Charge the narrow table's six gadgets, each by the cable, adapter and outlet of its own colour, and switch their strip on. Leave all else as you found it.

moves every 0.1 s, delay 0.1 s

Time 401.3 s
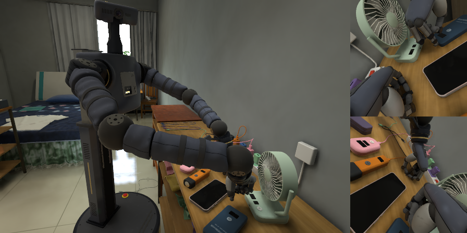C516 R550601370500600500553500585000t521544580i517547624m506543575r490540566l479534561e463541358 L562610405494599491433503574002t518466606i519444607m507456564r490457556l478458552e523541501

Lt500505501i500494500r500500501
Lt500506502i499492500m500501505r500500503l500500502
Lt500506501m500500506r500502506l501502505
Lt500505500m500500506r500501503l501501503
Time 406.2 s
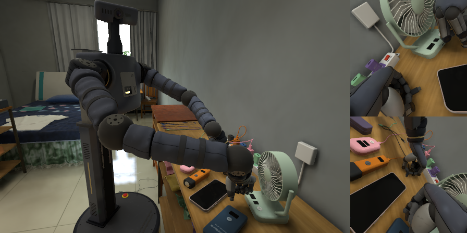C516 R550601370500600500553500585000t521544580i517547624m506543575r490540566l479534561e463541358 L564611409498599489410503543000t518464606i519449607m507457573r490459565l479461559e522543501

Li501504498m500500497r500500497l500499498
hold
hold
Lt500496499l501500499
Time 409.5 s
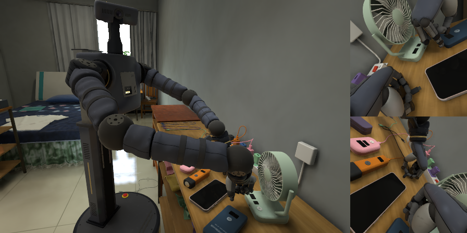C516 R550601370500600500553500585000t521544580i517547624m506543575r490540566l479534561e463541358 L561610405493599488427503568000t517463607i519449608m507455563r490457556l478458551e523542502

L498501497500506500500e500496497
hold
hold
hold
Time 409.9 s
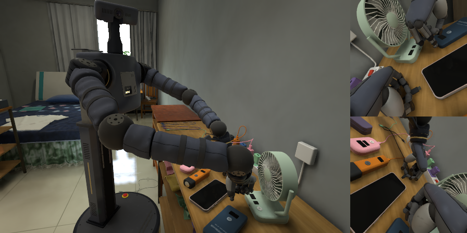C516 R550601370500600500553500585000t521544580i517547624m506543575r490540566l479534561e463541358 L561610404493599489432503573000t517463607i519449608m507455563r490457556l478458551e523541501

L499500500502500501500
L499499499505500503500
L499499499507500504500
L499498498507500503500
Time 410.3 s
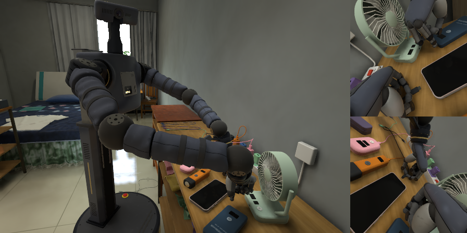C516 R550601370500600500553500585000t521544580i517547624m506543575r490540566l479534561e463541358 L560610404490599493432498573000t517463607i519449608m507455563r490457556l478458551e522540497

L499498499506500503500
L498499499505500503500
L499499500504500502500
hold
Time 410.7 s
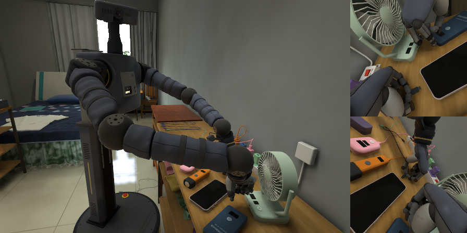C516 R550601370500600500553500585000t521544580i517547624m506543575r490540566l479534561e463541358 L560610404486599501432489572000t517463607i519449608m507455563r490457556l478458551e521539493

hold
hold
R498490503501505497500
R495479506502510494500e473496479
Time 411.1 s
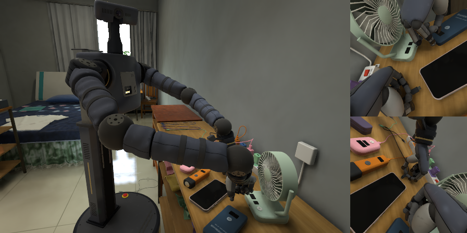C516 R550601370500600500553500585000t521544580i517547624m506543575r490540566l479534561e463541358 L560610404485599503432488572000t517463607i519449608m507455563r490457556l478458551e521538492

R491472510503513492500
R489471514504514491500
R487477519505514491500
R486487523506514491500
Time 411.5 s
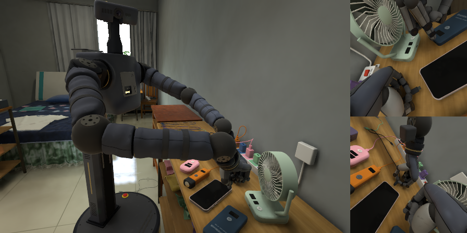C516 R547591374511599503567490574000t521544580i517547624m506543575r490540566l479534561e450540349 L559610404485599503432488572000t517463607i519449608m507455563r490457556l478458551e521538492

R485504523506514491500
R486519521507513491500
R489526516506511492500 L500500500
R493526510505509494500
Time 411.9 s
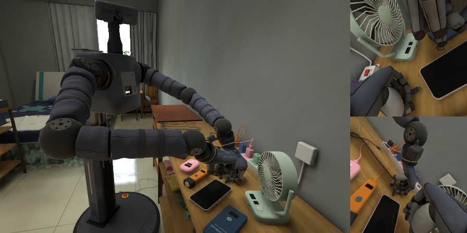C516 R542591383525596508578475557000t521544580i517547624m506543575r490540566l479534561e436542345 L560610404485599503432488572000t517463607i519449608m507455563r490457556l478458551e521538492

R496524506503505497500
R499521503
R500515501
R500511500
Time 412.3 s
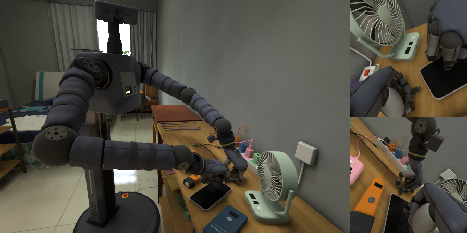C516 R540601386532594510581468549000t521544580i517547624m506543575r490540566l479534561e432547346 L560610404485599503432488572000t517463607i519449608m507455563r490457556l478458551e521538492

R500509499
R500508500
R500511500e502501501
R500515500
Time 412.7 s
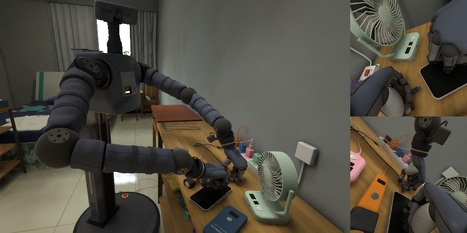C516 R540604386533594510581467549000t521544580i517546624m506543575r490540566l479534561e433548347 L559609404485599503432488572000t517463607i519449608m507455563r490457556l478458551e521538492

R500517500
R499518500
R500518500
hold
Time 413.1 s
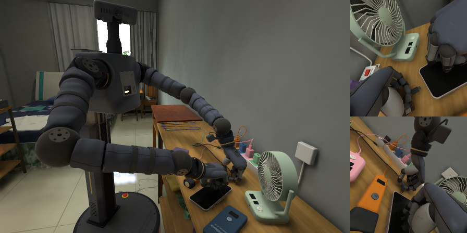C516 R540604386534594510580466549000t521544580i518545623m506543575r490540566l479534561e433548347 L559609404485599503432488572000t517463607i519449608m507455563r490457556l478458551e521538492

hold
hold
hold
L503503498
L503503497
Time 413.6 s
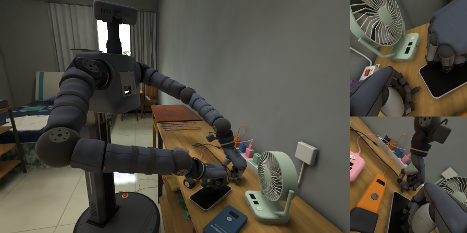C516 R541604386534594511580466549000t521544580i518544623m506543575r490540566l479534561e433548347 L559609404485599503432488572000t517463607i519449608m507455563r490457556l478458551e521539492

hold
L501502497
L500502497
L500502496
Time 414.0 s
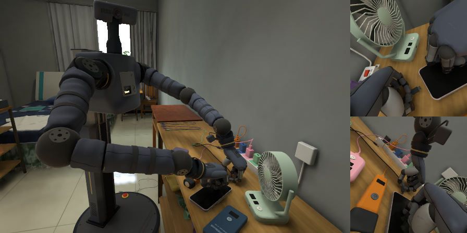C516 R541604386534594511580466549000t521544580i518544623m506543575r490540566l479534561e433548347 L559609403485599503432488572000t517463607i519449608m507455563r490457556l478458551e520539491

L500502497
hold
hold
hold
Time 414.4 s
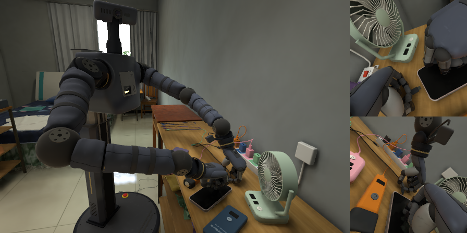C516 R541604386534594511580466549000t521544580i518544623m506543575r490540566l479534561e433548347 L558609403485599503432488572000t517463607i519449608m507455563r490457556l478458551e520539491

hold
hold
L503503498
L504504497
L504504498
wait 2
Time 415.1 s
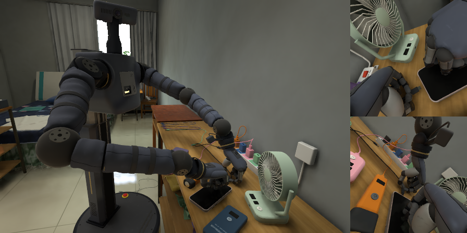C516 R541604386534594511580466549000t521544580i518544623m506543575r490540566l479534561e433548347 L559610402485599503432488572000t517463607i519449608m507455563r490457556l478458551e520539490

hold
L499502497
L497501496
L498501496
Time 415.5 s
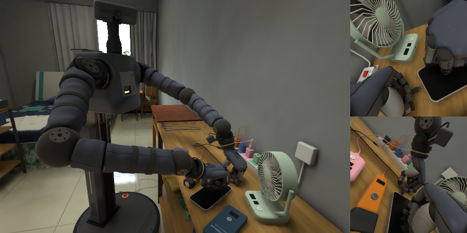C516 R541604386533594511580466549000t521544580i518544623m506543575r490540566l479534561e433548347 L558610402485599503432488572000t517463607i519449608m507455563r490457556l478458551e520539490

L500502497
L500503497
L500503497
L499502496
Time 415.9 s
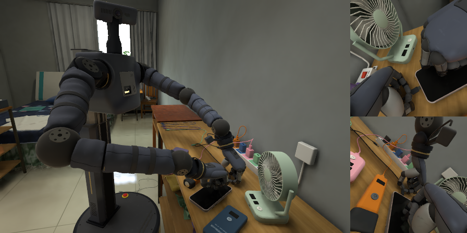C516 R541604386533594511580466549000t521544580i518544623m506543575r490540566l479534561e433548347 L557610401485599503432488572000t517463607i519449609m507455563r490457556l478458551e520539490

L498502496
L498502495
L498502495
L498502495
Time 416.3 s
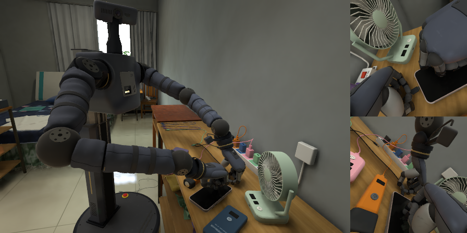C516 R541604386533594510580466549000t521544580i518544623m506543575r490540566l479534561e433548347 L557610401485599503432488572000t517463607i519449609m507455563r490457556l478458551e519539490

L498502495
hold
hold
L498503495
R500518501 L498504495
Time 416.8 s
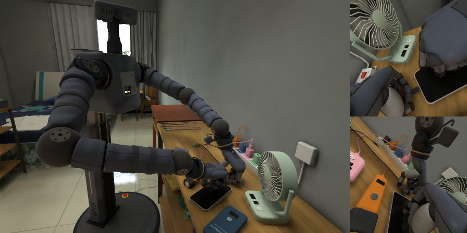C516 R541604386533594510580466549000t521543580i518544623m506543575r490540566l479534561e433548347 L557610401485599503432488572000t517463607i519449609m507455563r490457556l478458551e519539489

L498505495
R500518501
R501518502 L497504495
L497504494
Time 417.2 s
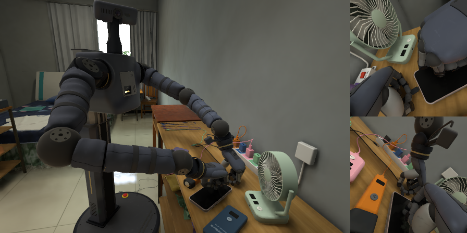C516 R541604387533594510580466549000t521543580i518543623m506543575r490540566l479534561e433548347 L557610401485599503432488572000t517463607i519449609m507455563r490457556l478458551e519539489

L496504494
R500518502 L495504493
L495504493
L495504492
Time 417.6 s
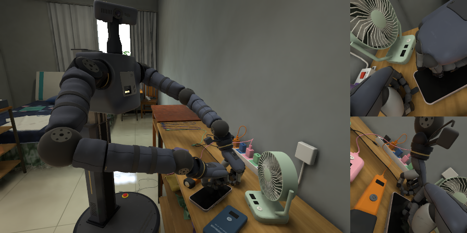C516 R541604387533594510580466549000t521543581i518541622m506543575r490540566l479534561e434548347 L556610401486599503431488572000t517463607i519449609m507455563r490457556l478458551e519539489

L494504492
hold
hold
hold
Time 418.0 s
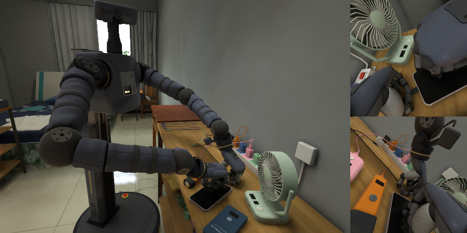C516 R541604387533594510581466549000t521543581i518541622m506543575r490540566l479534561e434548347 L556610400486599502432488572000t516463607i519449609m507455563r490457556l478458551e519539488

hold
L498503496
L501503498
L503503499500500500500
L505503501
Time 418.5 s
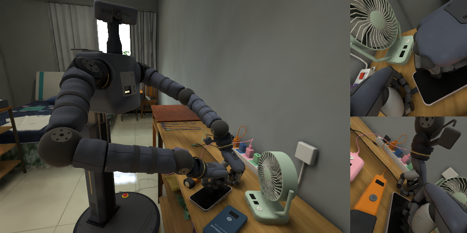C516 R541604387533594510581466549000t521543581i518541622m506543575r490540566l479534561e434548347 L556610400485599502432488572000t516463607i519449609m507455563r490457556l478458551e519539489

L506503502
L506503502
R500518502 L506503502
R500518502
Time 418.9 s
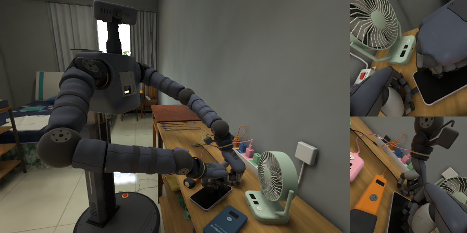C516 R541604387533594510580466549000t521543581i518543623m506543575r490540566l479534561e434548347 L556610400486599502432489572000t517463607i519449609m507455563r490457556l478458551e519539489

hold
hold
R499515501 Ll499500500
R499512501 L503503500500500500500t502492496i502506494m500501502r500501502l500501501
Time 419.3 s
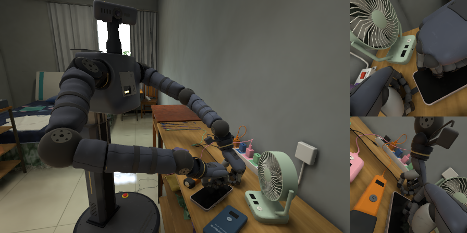C516 R542604387533594510580466549000t521543580i518544623m506543575r490540566l479534561e434548347 L557610401486599502432489572000t517463607i519449609m507455563r490457556l478458551e519539489

R498508500 L503502499t501504500i499491498m499502507r500502506l501501503
R498505500 L502502499t499512500i496481499m499500508r500502505l502503506
R499502500 Lt497515500i492479499m500500506r500502507l501502507
R499498500 Lt498513501m500500506
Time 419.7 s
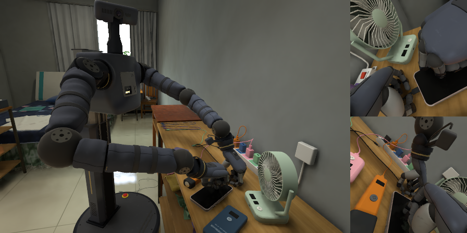C516 R541604387532594510581467549000t521544580i518546624m506543575r490540566l479534561e434548347 L558611400486599502432489572007t518469607i520438606m506456570r490459561l479460555e519539489

R500491501 Lt500506500i497489501m500501504r500500504
R501484500 L501500501i498493501r500500502l500500501
R501482500 L501491501
R500485499 L502481502e508487507
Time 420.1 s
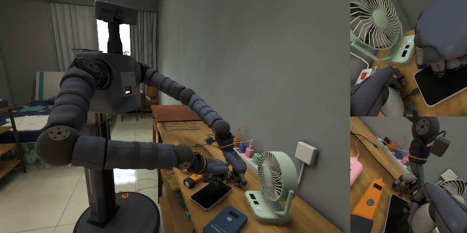C516 R541599387531594510581468549000t521544580i517546624m506543575r490540566l479534561e433545346 L558609401486599502432489572023t517478607i516424607m506457574r490460566l478461559e520539490

R500491500 L507472506i500502501
L512469511i500504501
R500499501 L512471511
L510477510i500503500
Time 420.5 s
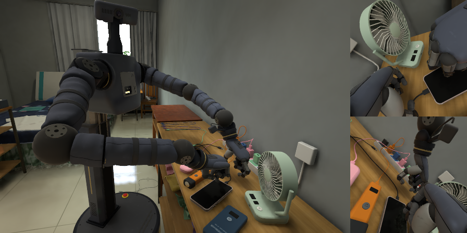C516 R541596387531594510581468549000t521544580i517546624m506543575r490540566l479534561e433545345 L561598403486599502432489572022t517478607i516427608m506457574r490460566l478461559e524533494

L506487506
hold
hold
L500500500
hold
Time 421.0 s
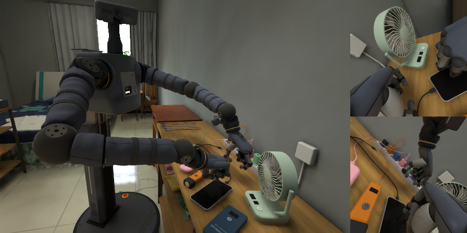C516 R541596387531594510581468549000t521544580i517546624m506543575r490540566l479534561e433544345 L563593405486599502432489572021t517478606i517428608m506457574r490460566l478461559e526530497

hold
hold
L498499501
L498498502
hold
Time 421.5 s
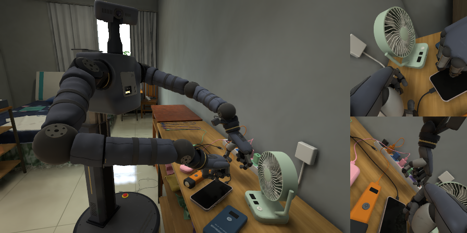C516 R541596387531594510581468549000t521544580i517546624m506543575r490540566l479534561e433544345 L563593405486599502432489572021t517478606i517428608m506457574r490460566l478461559e526530497

L500500500
hold
L499500500t500498500i501503500
L497496509500496499500t501490500i501505500
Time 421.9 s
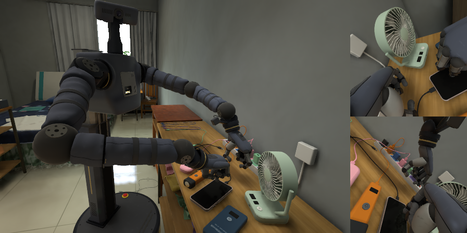C516 R541596387531594510581468549000t521544580i517546624m506543575r490540566l479534561e433544345 L563593406486599502432489572021t517478606i517428608m506457574r490460566l478461559e526530497

L495490521500490497500t501489500i501505500
L494485531500485494500i500505500e513486535
L492483535500482494500t499499500i500505500
L491483535500481494500t499503500i500505500
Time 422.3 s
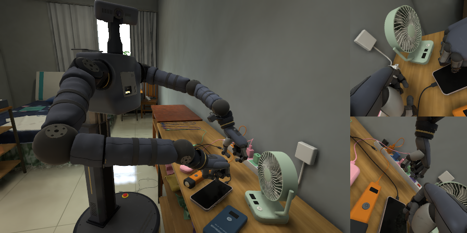C516 R541596387531594510581468549000t521544580i517546624m506543575r490540566l479534561e433544345 L561589413490600501423492563008t518468607i518434608m506457574r490460566l478461559e529527507

L492485534501481495500t500502500
L494488532501482496500t500499500
L496493529501482497500t501497498i501505498m500500499
L498497525501482499500t500499500i500501500m500499500e501498508
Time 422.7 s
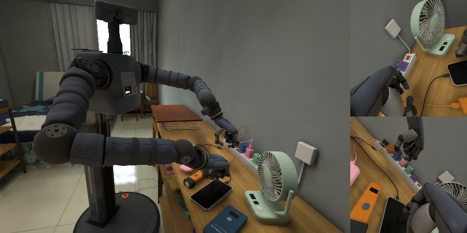C516 R541596387531594510581468549000t521544580i517546624m506543575r490540566l479534561e433544345 L558582429499600499407500536007t517469607i518438608m506457574r490460566l478461559e532524520

L498500522501482500500t500499500m500499500e501497505
L498501521501482500500m500500501
L499502521501482500500i500499500
L499502521501483501500
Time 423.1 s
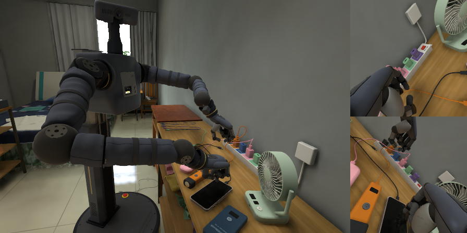C516 R541596387531594510581468549000t521544580i517546624m506543575r490540566l479534561e433545345 L557582438500600499401500513005t518468606i518439608m506456574r490460566l478461559e532523522

L499502521500483501500
L499502520500482500500
L499502520501482500500
L499501521501483500500
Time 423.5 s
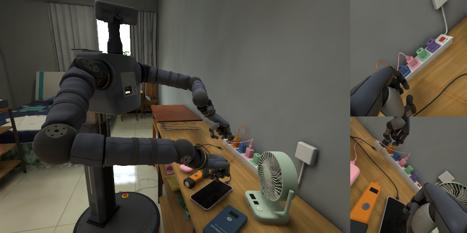C516 R541596387531594510581468549000t521544580i517546624m506543575r490540566l479534561e433545345 L556583448500600499401500484005t518467606i518439608m506457575r490460566l478461559e532526525

L499502521500483500500
L499503521500483500500e499503505
L500503521500483500500e499503504
L501505520500484500500e499504506
